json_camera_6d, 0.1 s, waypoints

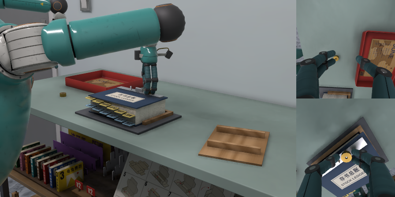R 0 -35 1254, -1 96 27, 24 27 -93, 28, tips 0 -23 145, 12 22 147, -12 23 146. L -364 -147 1524, -2 96 28, 64 -20 74, 50, tips 0 34 145, 12 -33 147, -12 -33 146. Base. Camera 406, 1 -96 -28
{"right": {"position": [0.000, -0.035, 1.254], "rotation": [0.971, -0.060, 0.233, 0.241, 0.266, -0.934], "gripper": 0.028, "thumb": [0.000, -0.023, 0.145], "index": [0.012, 0.022, 0.147], "middle": [-0.012, 0.023, 0.146]}, "left": {"position": [-0.364, -0.147, 1.524], "rotation": [-0.766, -0.195, 0.612, 0.642, -0.199, 0.740], "gripper": 0.050, "thumb": [0.000, 0.034, 0.145], "index": [0.012, -0.033, 0.147], "middle": [-0.012, -0.033, 0.146]}, "base": [0.000, 0.000, 0.000]}

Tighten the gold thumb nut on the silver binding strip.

{"right": {"position": [0.001, -0.034, 1.255], "rotation": [0.972, -0.059, 0.229, 0.237, 0.267, -0.934], "gripper": 0.000, "thumb": [0.000, 0.004, 0.135], "index": [0.012, 0.000, 0.139], "middle": [-0.012, 0.002, 0.140]}, "left": {"position": [-0.364, -0.147, 1.524], "rotation": [-0.766, -0.189, 0.615, 0.643, -0.197, 0.740], "gripper": 0.051, "thumb": [0.000, 0.035, 0.145], "index": [0.012, -0.033, 0.147], "middle": [-0.012, -0.033, 0.146]}, "base": [0.000, 0.000, 0.001]}
